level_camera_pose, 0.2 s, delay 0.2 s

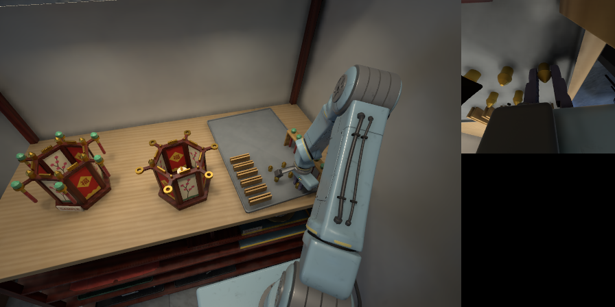R 265 722 533, 0 100 0, 42 0 -91, 19. Base. Camera 747, 0 72 69, 100 0 0
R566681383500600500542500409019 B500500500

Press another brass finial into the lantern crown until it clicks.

R564672383500600500542500409000
